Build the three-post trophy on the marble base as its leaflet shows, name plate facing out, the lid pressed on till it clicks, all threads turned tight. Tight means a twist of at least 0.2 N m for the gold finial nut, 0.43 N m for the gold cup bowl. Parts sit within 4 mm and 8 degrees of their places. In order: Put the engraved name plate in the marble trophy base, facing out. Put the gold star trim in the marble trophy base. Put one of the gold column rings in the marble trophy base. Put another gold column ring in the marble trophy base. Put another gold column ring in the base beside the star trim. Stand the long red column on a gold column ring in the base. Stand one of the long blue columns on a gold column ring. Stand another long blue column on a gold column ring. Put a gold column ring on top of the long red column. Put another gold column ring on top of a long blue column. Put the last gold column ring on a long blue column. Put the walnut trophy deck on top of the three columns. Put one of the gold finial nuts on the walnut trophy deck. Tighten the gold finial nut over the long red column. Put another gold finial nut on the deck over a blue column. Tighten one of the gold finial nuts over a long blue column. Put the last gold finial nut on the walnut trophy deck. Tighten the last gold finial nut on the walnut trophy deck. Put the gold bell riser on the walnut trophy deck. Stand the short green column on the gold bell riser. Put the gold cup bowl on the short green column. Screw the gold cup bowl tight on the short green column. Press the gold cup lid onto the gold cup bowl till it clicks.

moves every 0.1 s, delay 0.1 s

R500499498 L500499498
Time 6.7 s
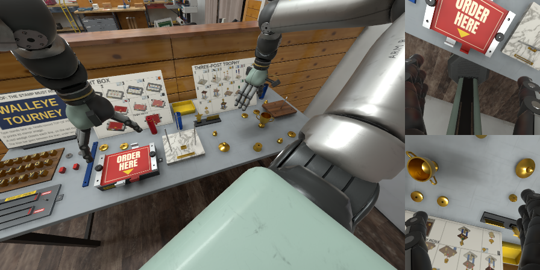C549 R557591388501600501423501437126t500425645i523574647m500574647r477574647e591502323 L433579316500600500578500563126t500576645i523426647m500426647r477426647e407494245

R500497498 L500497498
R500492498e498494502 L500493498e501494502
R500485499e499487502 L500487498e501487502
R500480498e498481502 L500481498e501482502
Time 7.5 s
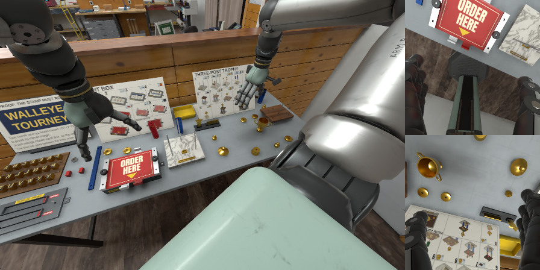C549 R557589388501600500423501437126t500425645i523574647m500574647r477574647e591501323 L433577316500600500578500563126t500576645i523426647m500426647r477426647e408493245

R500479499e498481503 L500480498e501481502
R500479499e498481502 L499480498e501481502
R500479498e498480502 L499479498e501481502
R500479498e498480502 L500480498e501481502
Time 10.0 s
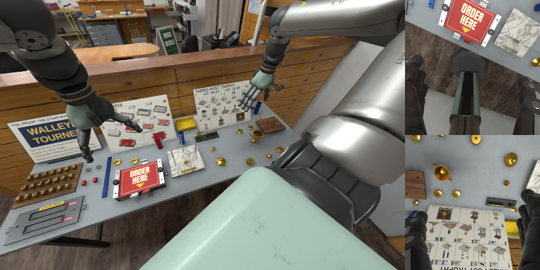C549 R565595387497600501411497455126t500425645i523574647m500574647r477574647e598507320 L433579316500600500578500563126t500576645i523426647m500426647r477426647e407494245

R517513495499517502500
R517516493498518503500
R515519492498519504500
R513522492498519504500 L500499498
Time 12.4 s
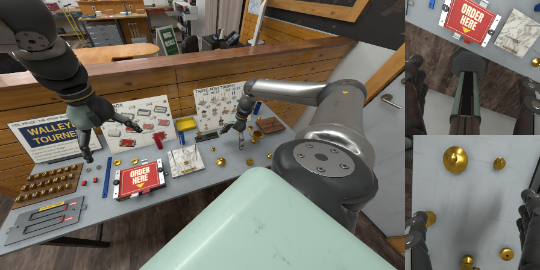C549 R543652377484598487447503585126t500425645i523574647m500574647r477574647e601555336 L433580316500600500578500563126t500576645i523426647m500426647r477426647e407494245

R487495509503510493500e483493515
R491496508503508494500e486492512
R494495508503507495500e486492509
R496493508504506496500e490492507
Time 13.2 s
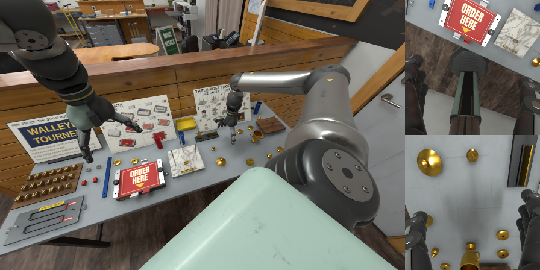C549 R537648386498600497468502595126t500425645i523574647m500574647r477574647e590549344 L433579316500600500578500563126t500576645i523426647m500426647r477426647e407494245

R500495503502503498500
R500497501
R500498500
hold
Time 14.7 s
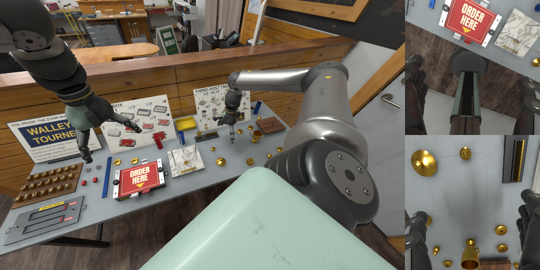C549 R534649389500600501472499596126t500425645i523573647m500573647r477573647e585548347 L430581314500600500578500563126t500576645i523426647m500426647r477426647e402495242

R472527526505500502500t500510500i500490500m500490500r500490500 L453520468500499500500
R470528529506500501500t500510500i500490500m500490500r500490500 L450521466500498500500
R471525529506499501500t500508500i500490500m500490500r500490500 L450521465500498500500
R477517523505499502500t500507499i500489499m500489499r500489499 L451520466500498500500
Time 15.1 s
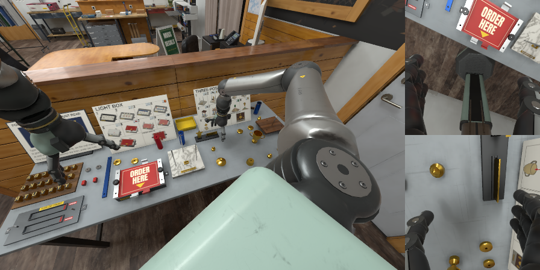C549 R524661401499600507472493596107t500436646i523561647m500561647r477561647e570552354 L410590301500600500576500565126t500576645i523426647m500426647r477426647e388500227

R485510515t500506499i500489499m500489499r500489499 L451518466500497500500e479511468
R492504508502500501500t500506500i500489500m500489500r500489500 L449518465
R497500501t500507499i500489500m500489500r500489500 L448517465500498501500
Rt500508499i500489500m500489500r500489500 L445517465500497501500
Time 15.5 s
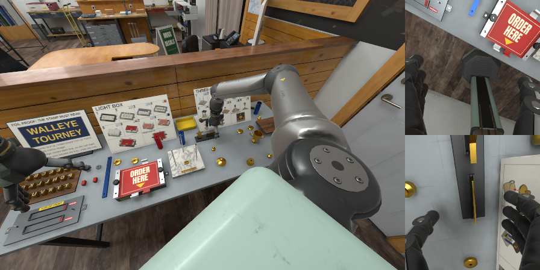C549 R518665408497599511471489595087t500443645i523548646m500548646r477548646e565554356 L388599287501600500574499567126t500576645i523426647m500426647r477426647e379506212

Rt500509500i500488500m500489500r500489500 L445515466
Rt500510500i500488500m500488500r500488500 L446515467500498500500e491511476
Rt500510500i500488500m500488500r500488500 L446514467500497501500e490516478
Rt500510500i500488500m500488500r500488500 L447512468e489521481
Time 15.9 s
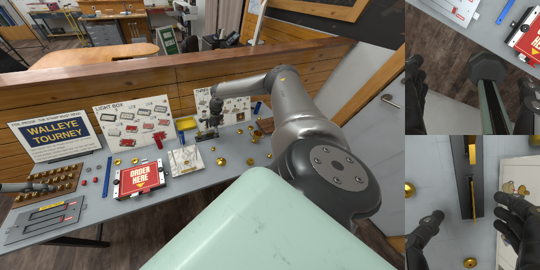C549 R518665408497599511471488595068t500451645i523536646m500537646r477537646e565554356 L367605274501600500572499569126t500576645i523426647m500426647r477426647e375511203

Rt500510500i500489500m500489500r500489500 L450510470500498500500
Rt500511500i500495500m500495500r500495500 L460507476
Rt500512500i500496500m500496500r500496500 L473504483
Rt500512500 L487502491
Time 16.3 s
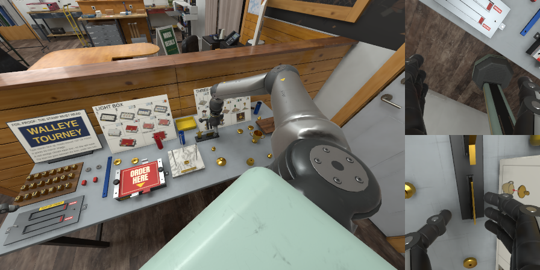C549 R518665408497599511471488595044t500462645i523524647m500524647r477524647e565554356 L345610262501600501570499571126t500576645i523426647m500426647r477426647e372518195

Rt500505500i500499500m500499500r500499500
Rt500507498i500495499m500495499r500495499 L501499500
Rt500501500i500499500m500499500r500499500 L501499500500500501500
Rt500504500
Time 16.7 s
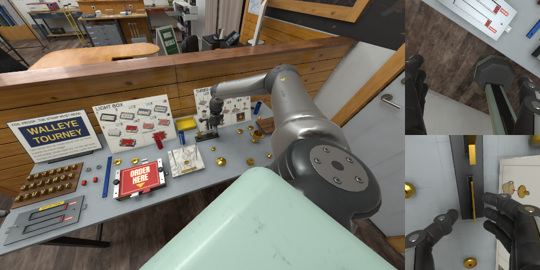C549 R518665408497599511471488595031t500472644i523521646m500521646r477521646e565554356 L341611260501600500570499571126t500576645i523426647m500426647r477426647e371518194

Rt500507498i500498499m500497499r500497499
Rt500517495i500492498m500492498r500492498
R501499500t500501500i500502500m500501500r500501500 L501498498
Rm500504501r500504501 L502498498
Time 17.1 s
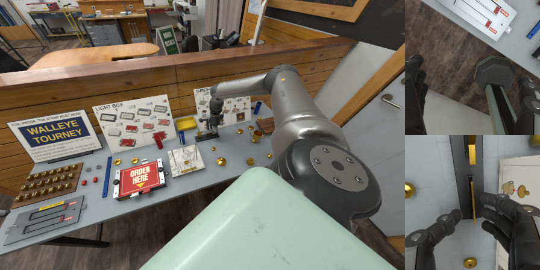C549 R518665408497599511471488595022t500479643i523518645m500518645r477518645e565554356 L341611260500600500570500571126t500576645i523426647m500426647r477426647e371518194

Rt500494503
R501499499
hold
hold
R500507501t500503500i500498500m500497500r500497500
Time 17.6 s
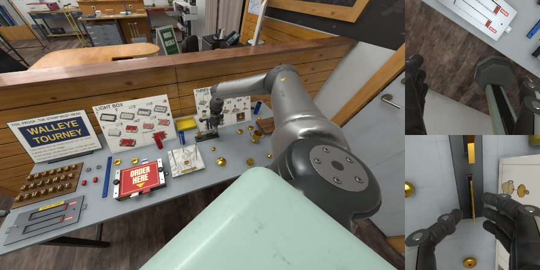C549 R518665408497599511471488595028t500477645i523522646m500522646r477522646e565554356 L341610260500600500570500571126t500576645i523426647m500426647r477426647e371518194

R500515503t500505500i500496500m500496500r500496500
R499517502t500505500m500496500r500496500
R499515500t500505500i500496500m500496500r500496500
R501508499t500505500i500496500m500496500r500496500
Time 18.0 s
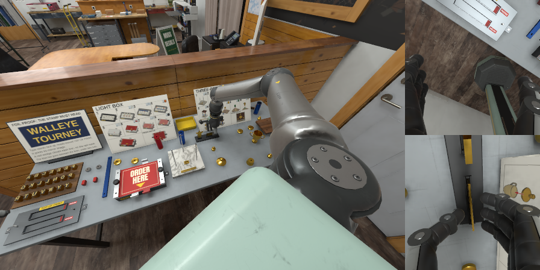C549 R518671410497599511471489595020t500481645i523519646m500518646r477518646e562558356 L341610260500600500570500571126t500576645i523426647m500426647r477426647e371518194

R501502499t500505500m500496500r500496500
Rt500505500i500496500m500496500r500496500
Rt500505500i500496500m500496500r500496500
Rt500505500m500495500r500495500
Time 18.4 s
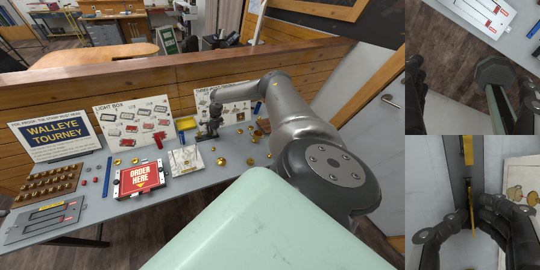C549 R518673410497599511471488595012t500485645i523515646m500514646r477514646e561558356 L341610260500600500570500571126t500576645i523426647m500426647r477426647e371518194

Rt500505500i500496500m500495500r500495500
Rt500505500i500496500m500495500r500495500
Rt500505500m500495500r500495500
Rt500500499i500496500m500498500r500495500
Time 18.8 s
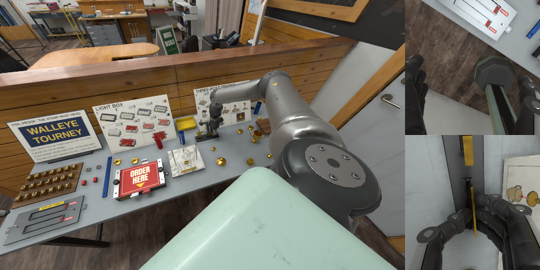C549 R518673410497599511471488595001t500491645i523510646m500509647r477509647e561558356 L341610260500600500570500571126t500576645i523426647m500426647r477426647e371518194

Ri500496501m500500499r500500499
Rt500500499i500496500m500501499r500501499
Rt500502500i500500499m500499500r500498500
Rt500506498i500499498m500496499r500495499
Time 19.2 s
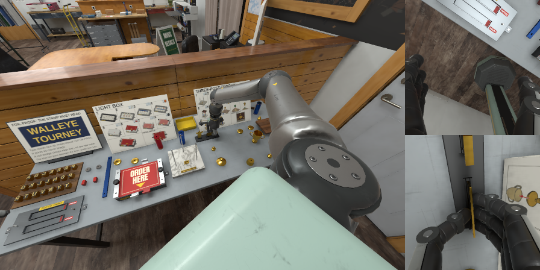C549 R518673410497599511471488595002t500489645i523508647m500509646r477509646e561558356 L341610260500600500570500571126t500576645i523426647m500426647r477426647e371518194

Rt500510496i500497498m500494498r500493498
Rt500512495i500495498m500494498r500493497
hold
R500496499
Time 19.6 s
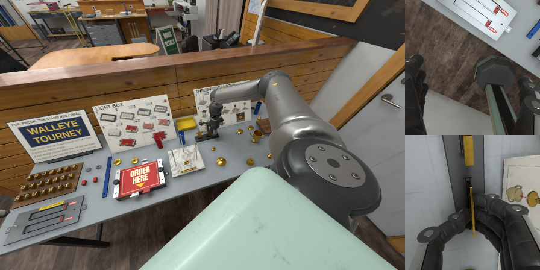C549 R518673410497599511471488595000t500491645i523508646m500507646r477507647e561558356 L341610260500600500570500571126t500576645i523426647m500426647r477426647e371518194

R500484499500497500500t500510495
R499470497500493500500
R496455492500483501500e514475497
R492446484500472500500e517472495
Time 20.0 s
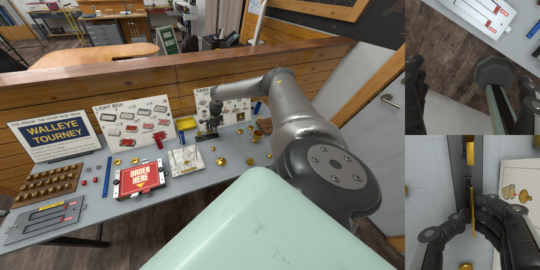C549 R517664409496599511463488592000t500491645i523508646m500507646r477507647e567551355 L341610260500600500570500571126t500576645i523426647m500426647r477426647e371518193

R488444476500465500500e516478494
R484448470499461500500e515484494
R481454467499460500500e507484496
R480461465499459499500 L500500499
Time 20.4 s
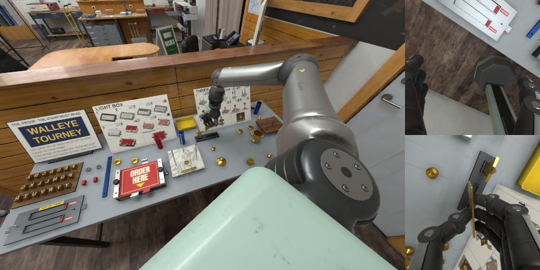C549 R512643400491599508425487565000t500491645i523508646m500507646r477507647e573545353 L341610260500600500570500571126t500576645i523426647m500426647r477426647e371518194

R480466463500459499500
R479470462500459500500e496482499
R479475459499459500500e490483501
R479479458499459500500e487485502
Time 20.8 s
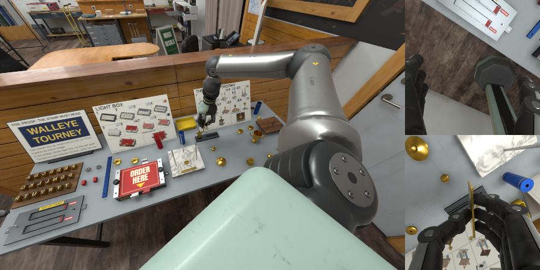C549 R502627382488599502401488502000t500491645i523508646m500507646r477507647e574536351 L341610260500600500570500571126t500576645i523426647m500426647r477426647e371518194

R479486457499459500500e485488503
R479491456499459500500e481489504
R480499455499459500500e478491505
R481507455500459500500e474494506
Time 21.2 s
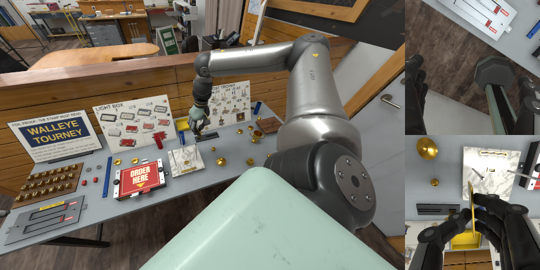C549 R493622366489599495414488450000t500491645i523508646m500507646r477507647e570532352 L341611260500600500570500571126t500576645i523426647m500426647r477426647e371518194

R483519456500459500500e471503508
R485529459499460500500
R489540464499460501500
R492548471500461501500
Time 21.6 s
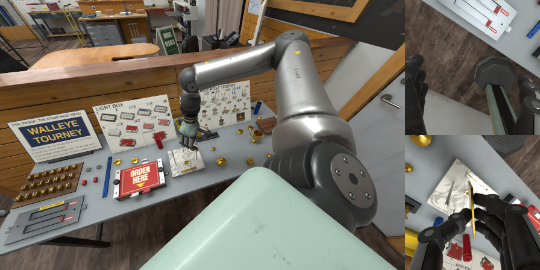C549 R485632345496599489468489406000t500491645i523508646m500507646r477507647e554534356 L341610260500600500570500571126t500576645i523426647m500426647r477426647e371518194

R496554478500463501500
R498556485500466501500e464523504
R500546492500474501500
R500532496500483501500e483519501
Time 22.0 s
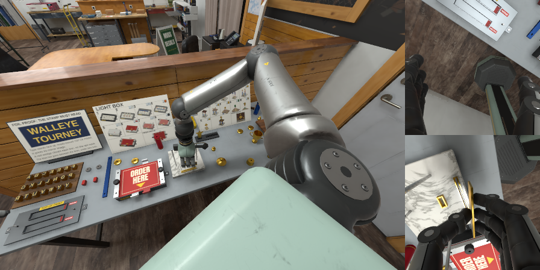C549 R483652337501599488515488402000t500491645i523508646m500507646r477507647e543542358 L341611260500600500570500571126t500576645i523426647m500426647r477426647e371518194

R501515499e496515501
R502504499500498500500
R502499500
hold
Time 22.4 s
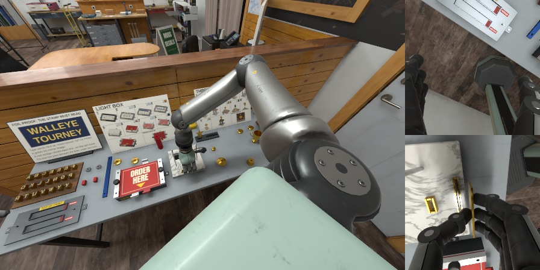C549 R483661336503599488531488406000t500491645i523508646m500507646r477507647e539547359 L341610260500600500570500571126t500576645i523426647m500426647r477426647e371518194

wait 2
R501500500
hold
R502500500
hold
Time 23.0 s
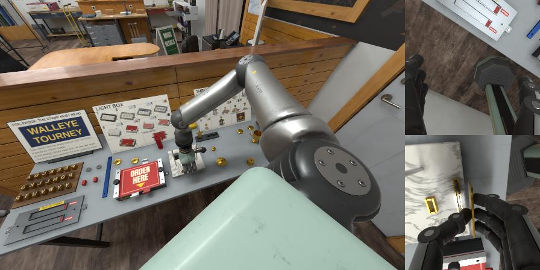C549 R483661336503599489531488406000t500491645i523508646m500507646r477507647e539547359 L341610260500600500570500571126t500576645i523426647m500426647r477426647e371518194

R501499500
hold
R499501503
R495504510498499501500
R494507511498498501500
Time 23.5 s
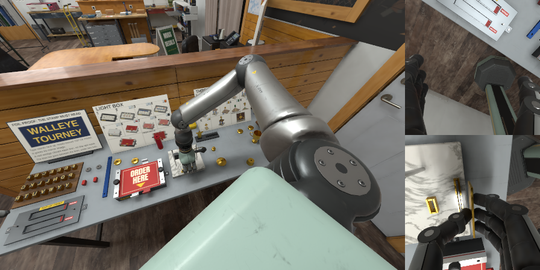C549 R482662338503599488531488406000t500491645i523508646m500507646r477507647e538548359 L341610260500600500570500571126t500576645i523426647m500426647r477426647e371518194

R497510508499498500500
R499508504499499500500t500509496m500494497r500493497
hold
R501500499
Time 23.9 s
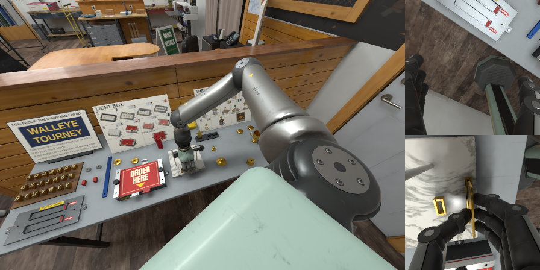C549 R480665341503599486533486407000t500491645i523508646m500507646r477506647e537550358 L341611260500600500570500571126t500576645i523426647m500426647r477426647e371518194

hold
hold
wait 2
R501500499
R502501499
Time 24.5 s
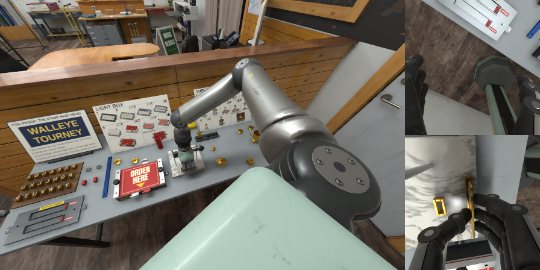C549 R480666341503599486533486407000t500491645i523508646m500507646r477506646e537550359 L341610260500600500570500571126t500576645i523426647m500426647r477426647e371518194

R502503499
R501504499
R501503500
R501503500
